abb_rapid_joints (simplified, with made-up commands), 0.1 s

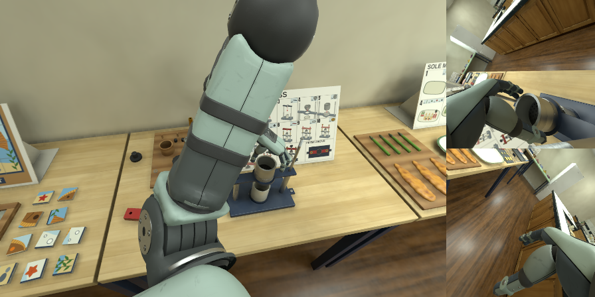R joints 167 21 31 129 52 -9 19, 444 -221 1112, 0 0 -100, 91 -42 0, 81, tips 13 -8 103, 20 86 105, 5 88 106, -9 34 55. L joints 149 6 -63 128 -69 -22 -73, 355 344 1043, 1 3 -100, -71 70 1, 73, tips 13 5 105, 20 -81 105, 5 -81 105, -8 -34 55. Torso joints 749. Base. Head 65 46. Camera 87 74 1482, 29 63 -72, 91 -42 0
T_ROB_R: MoveAbsJ [167.0,21.5,30.9,129.4,51.8,-9.5,19.1], v10, fine, tool0;
T_ROB_R: g_MoveTo 80.6;
T_ROB_R: Set_thumb [12.9,-8.4,103.5];
T_ROB_R: Set_index [20.1,85.8,105.4];
T_ROB_R: Set_middle [5.0,87.9,105.5];
T_ROB_R: Set_ring [-8.5,33.6,55.1];
T_ROB_L: MoveAbsJ [149.3,5.6,-63.4,127.6,-68.6,-22.3,-72.7], v10, fine, tool0;
T_ROB_L: g_MoveTo 73.4;
T_ROB_L: Set_thumb [12.5,4.7,104.5];
T_ROB_L: Set_index [20.0,-81.2,105.2];
T_ROB_L: Set_middle [5.5,-81.3,105.3];
T_ROB_L: Set_ring [-8.2,-33.8,54.7];
Set_torso [748.6];
Set_base [0.0,0.0,0.0];
Set_head [65.2,46.3];

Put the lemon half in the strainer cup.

T_ROB_R: MoveAbsJ [167.0,21.5,30.9,129.5,51.8,-9.4,19.1], v10, fine, tool0;
T_ROB_R: Set_thumb [12.8,-8.4,103.5];
T_ROB_R: Set_index [20.1,87.5,105.5];
T_ROB_R: Set_middle [4.9,88.0,105.5];
T_ROB_R: Set_ring [-8.5,33.4,55.0];
T_ROB_L: MoveAbsJ [152.1,3.3,-65.0,126.2,-70.5,-25.9,-68.7], v150, fine, tool0;
T_ROB_L: g_MoveTo 72.3;
T_ROB_L: Set_thumb [12.5,3.8,104.3];
T_ROB_L: Set_index [20.0,-81.4,105.2];
T_ROB_L: Set_middle [5.4,-81.0,105.2];
T_ROB_L: Set_ring [-8.2,-33.9,54.5];
Set_base [-0.1,0.2,0.0];
